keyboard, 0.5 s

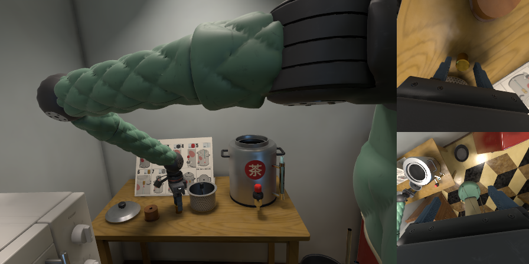R 552 -109 835, 0 100 0, 97 0 -26, 110. L -136 558 876, 0 100 0, -36 0 93, 52. Base. Camera 595, -2 25 97, 100 8 0

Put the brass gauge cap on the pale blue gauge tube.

L> a1 f11 s1
